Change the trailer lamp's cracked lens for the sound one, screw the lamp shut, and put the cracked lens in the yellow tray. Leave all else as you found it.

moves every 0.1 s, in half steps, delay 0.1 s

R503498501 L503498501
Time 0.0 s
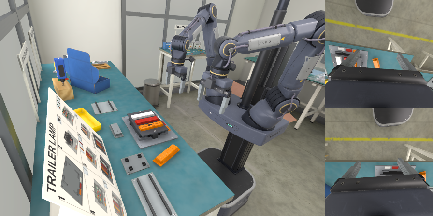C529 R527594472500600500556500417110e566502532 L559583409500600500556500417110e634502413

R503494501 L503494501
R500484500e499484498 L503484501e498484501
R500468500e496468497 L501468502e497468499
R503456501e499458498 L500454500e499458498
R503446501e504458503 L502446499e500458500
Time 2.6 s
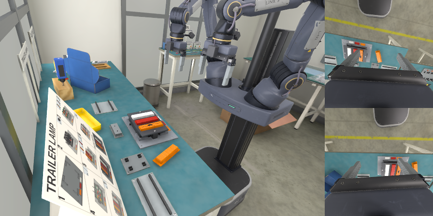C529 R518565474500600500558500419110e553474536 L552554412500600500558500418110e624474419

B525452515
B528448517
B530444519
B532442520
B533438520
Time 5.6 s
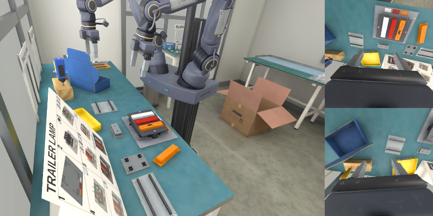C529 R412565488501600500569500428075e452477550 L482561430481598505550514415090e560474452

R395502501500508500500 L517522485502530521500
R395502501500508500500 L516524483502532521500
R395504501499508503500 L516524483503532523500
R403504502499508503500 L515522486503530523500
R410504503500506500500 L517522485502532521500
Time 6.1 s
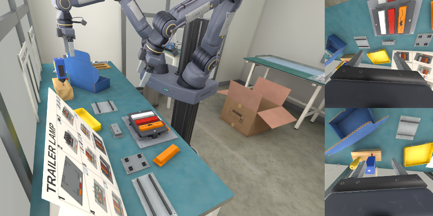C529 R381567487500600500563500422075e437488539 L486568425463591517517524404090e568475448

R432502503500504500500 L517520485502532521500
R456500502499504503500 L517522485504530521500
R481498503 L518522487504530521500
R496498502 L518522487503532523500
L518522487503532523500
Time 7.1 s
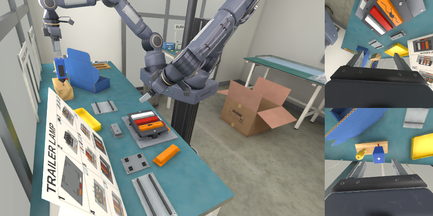C529 R370567488500600500561500421075e432494535 L495580417448572546455523414090e571487430

L520522486502530521500
L521522487502530521500
L522522486502530521500
L522520486503532523500
L520520486504530521500
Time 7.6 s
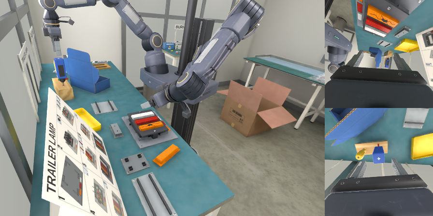C529 R370567488500600500561500421075e432494535 L500586412450560563429513431090e572499419

L520522486504530521500
L519520488503528519500
L518516491502522517500
L511508495501512511500
L504502500
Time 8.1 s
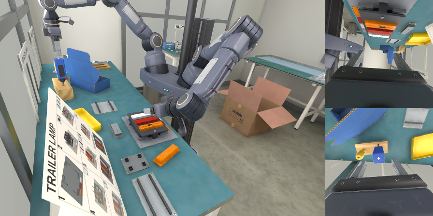C529 R370567488500600500561500421075e432494535 L505591409458550576413500451090e571513409

hold
L501498502499500498500
hold
hold
hold
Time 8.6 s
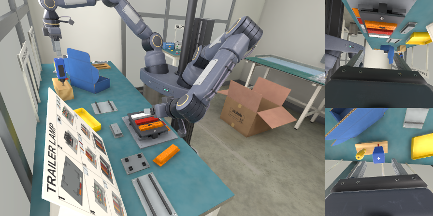C529 R370567488500600500561500421075e432494535 L505591409458550576412500452090e571513409

L502498504
R502498504
hold
L501498502
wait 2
R502516504
R502538504500498500500
R502562504
R502578504
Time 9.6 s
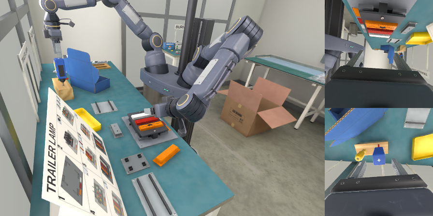C529 R371571488500600500561500421075e431495536 L505591409458550576413500452090e571513409

R504578503
R501570502
R501552502500500500500
R501534502
R503516501
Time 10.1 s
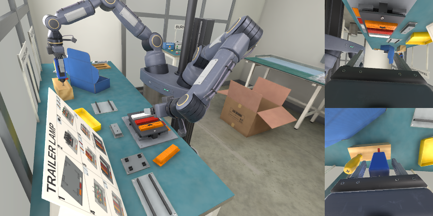C529 R371590488500600500561500421075e427500534 L505591409458550576413500452090e571513409

hold
hold
R501498502500500500460
R501498502500500500460
R501500502500500500460
hold
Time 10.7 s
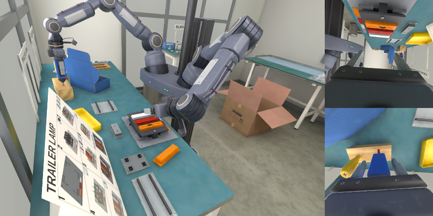C529 R371592488500600500561500421075e427501533 L505591409458550576413500452090e571513409

R501498502500500500460
R501498502500500500460
R501498502500500500460
R501498502500500500490
R501498502500500500490
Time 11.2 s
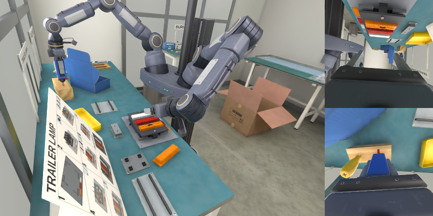C529 R371592488500600500561500421042e427501533 L505591409458550576413500452090e571513409

R501498502500500500490
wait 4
R501480502
R501458502
R501430502
R504412500
R519410493
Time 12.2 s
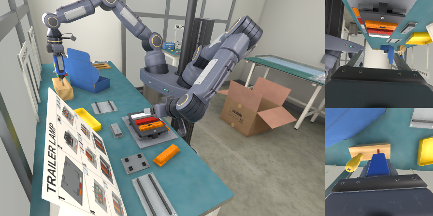C529 R371582488500600500561500421042e430497535 L505591409458550576413500452090e571513409

R538424483498502501500
R565456469
R585486459500502500500
R594500455502504499500
R597502453500504500500
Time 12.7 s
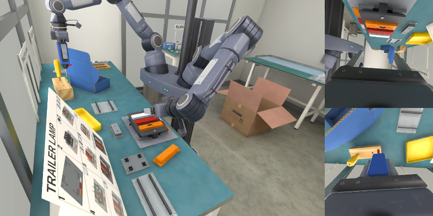C529 R383570482500600500560500420042e437489535 L505591409458550576413500452090e571513409

R597500453500504500500
R595500454499504498500
R597500453
R596500456500502500500e520490486
R597500453500504500500e521492480
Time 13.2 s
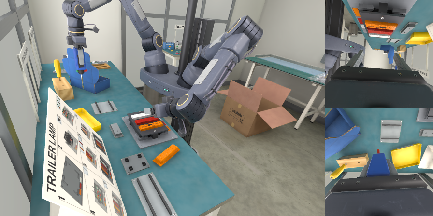C529 R409571469500600500557500418042e446483532 L505591409458550576413500452090e571513409

R592502456
R595502454499504498500
R595500454
R595500454500504500500
R596502456
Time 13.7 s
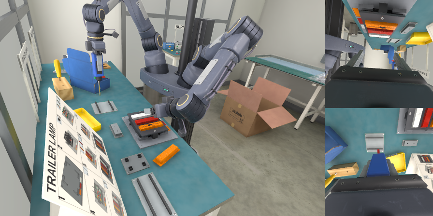C529 R435572456500600500555500416042e453481526 L505591409458550576413500452090e571513409

R594500455498502501500
R592500456497504499500
R592500456499504498500
R594502455500502500500
R595500454500502500500
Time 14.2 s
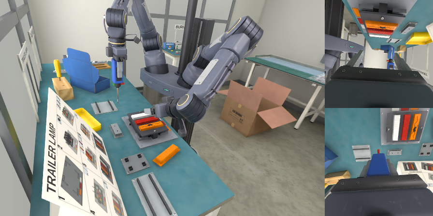C529 R461573443500600500552500414042e462482515 L505591409458550576413500452090e571513409

R595500457500504500500
R592500456
R588502453497504499500
R582504450
R568506448
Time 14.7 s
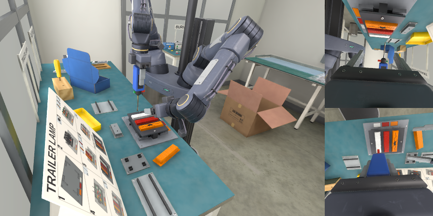C529 R486574430500600500549500413042e474486502 L505591409458550576413500452090e571513409

R554506448500500500500
R546508450
R540510446
R536510446
R527508455
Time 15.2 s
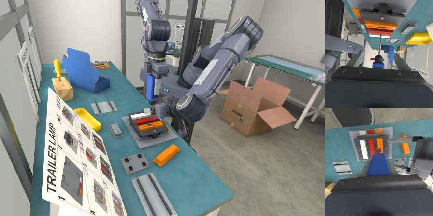C529 R501577415500600501549501413042e485497489 L505591409458550576413500452090e571512409

R520504468
R511500486
hold
R499496503
hold
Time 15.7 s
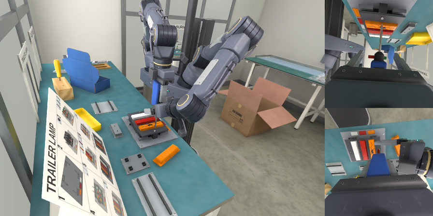C529 R506579407500600500549500413042e489505483 L505591409458550576413500452090e571512409

L499498503
R500498504 L490498498
L481498494
L479498493
L481498494
R502496504 L487498496
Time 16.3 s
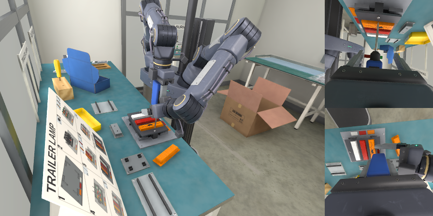C529 R506579407500600500549500413042e489505483 L502591407458550576413500452090e569514408

L489498496
L502498499
R499498503 L521500503
R499506503 L534500496
R500512504 L536498486
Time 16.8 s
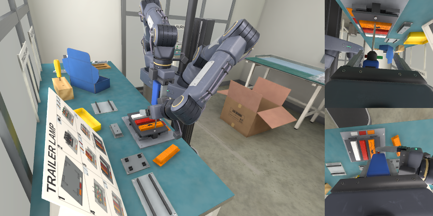C529 R506579407500600500549500413042e489505483 L502592406458550576412500452090e569515408

R500516504 L529498481
R499516503 L521498485
R499514503 L510500493
R499512503
L499498503
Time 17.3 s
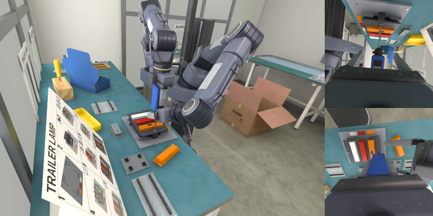C529 R506583407500600500549500413042e489506482 L509592402458550576413500451090e572516408

R499512503
hold
hold
hold
hold
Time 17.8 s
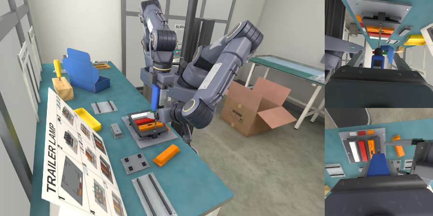C529 R506583407500600500548500413042e489506482 L509592402458550576413500452090e572516408

hold
hold
hold
hold
hold
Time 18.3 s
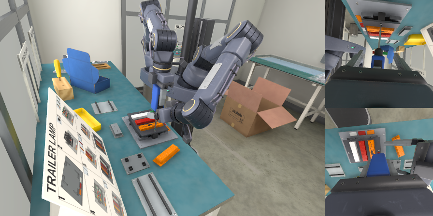C529 R506583407500600500549500413042e489506482 L509592402458550576413500452090e572516408

hold
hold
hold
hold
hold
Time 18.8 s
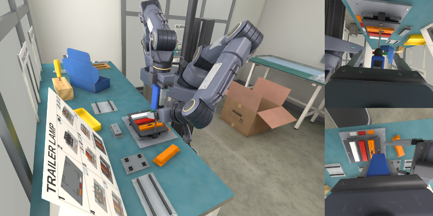C529 R506582407500600500549500413042e489506482 L509592402458550576413500452090e572516408

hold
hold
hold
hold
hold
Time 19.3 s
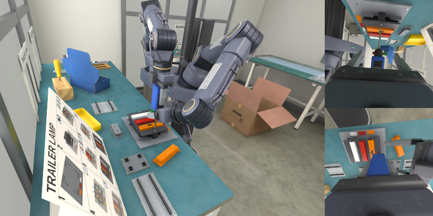C529 R506582407500600500549500413042e489506482 L509592402458550576413500452090e572516408

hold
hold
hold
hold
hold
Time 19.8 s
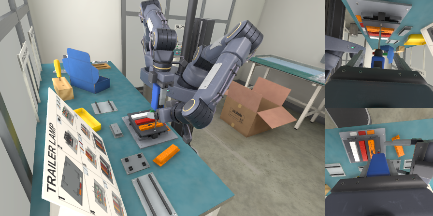C529 R506582407500600500549500413042e489506482 L509592402458550576413500452090e572516408

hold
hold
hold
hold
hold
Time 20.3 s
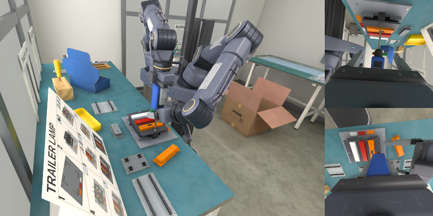C529 R506582407500600500549500413042e489506482 L509592402458550576413500452090e572516408

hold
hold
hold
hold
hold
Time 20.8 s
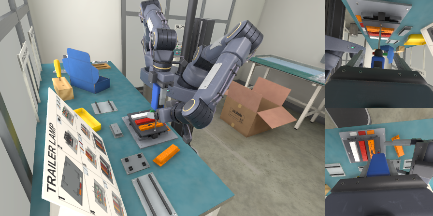C529 R506582407500600500549500413042e489506482 L509592402458550576413500452090e572516408

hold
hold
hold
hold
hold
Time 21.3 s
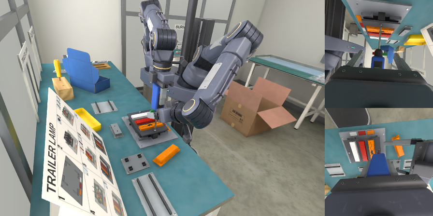C529 R506582407500600500549500413042e489506482 L509592402458550576413500452090e572516408

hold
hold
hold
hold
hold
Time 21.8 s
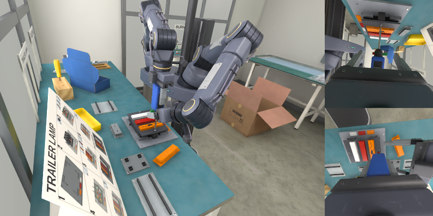C529 R506582407500600500549500413042e489506482 L509592402458550576413500452090e572516408

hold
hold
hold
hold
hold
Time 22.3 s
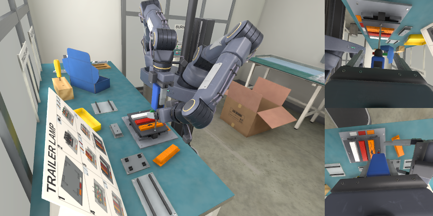C529 R506582407500600500549500413042e489506482 L509592402458550576413500452090e572516408

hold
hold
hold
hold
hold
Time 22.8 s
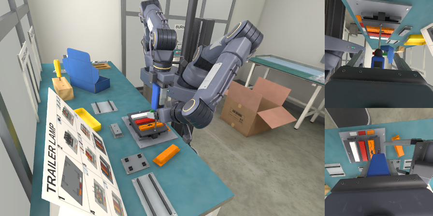C529 R506582407500600500549500413042e489506482 L509592402458550576413500452090e572516408

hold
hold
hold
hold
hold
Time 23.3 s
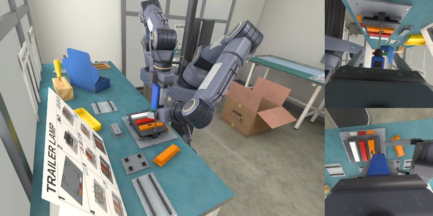C529 R506582407500600500549500413042e489506482 L509592402458550576413500452090e572516408

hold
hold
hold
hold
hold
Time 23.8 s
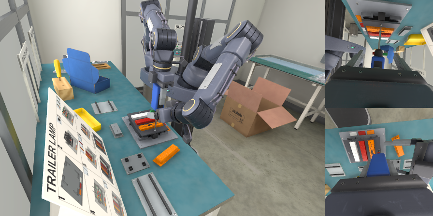C529 R506582407500600500549500413042e489506482 L509592402458550576413500452090e572516408

R500502504
R499486507
R489474523
R478468545e472456532
R464478570
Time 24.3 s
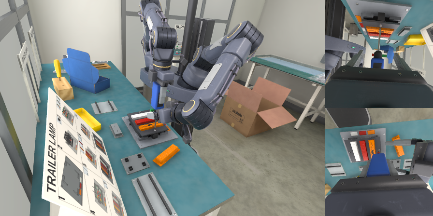C529 R506580409500600500549500413042e489503484 L509592401458550576413500452090e572516408

R456490585
R449496595500502500500
R450496597
R453496593
R456498585
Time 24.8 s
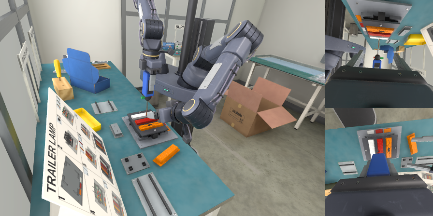C529 R494577430500600499548499412042e477487501 L508591402458550576413500452090e572516408

R467504564
R481508539
R491506518
hold
hold
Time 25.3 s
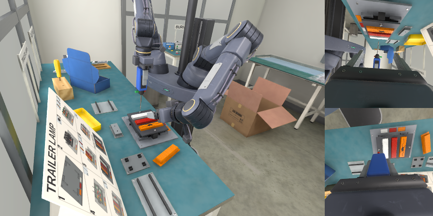C529 R486579444500600500548500412042e472481511 L509592402458550576413500452090e572516408

hold
R501504502
R503512501
R501516502
R500516504
R500514504
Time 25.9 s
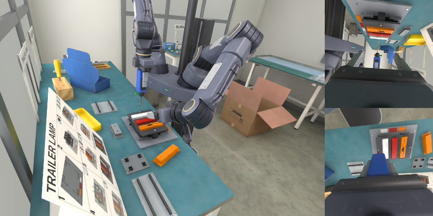C529 R486582444500600500548500412042e472482509 L509592402458550576413500452090e572516408

R501512502
R501512502
hold
hold
hold
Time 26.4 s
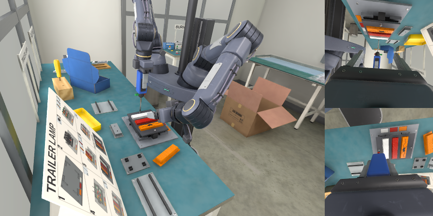C529 R486583444499600500548501412042e473482509 L509592402458550576413500452090e572516408

hold
hold
hold
hold
hold
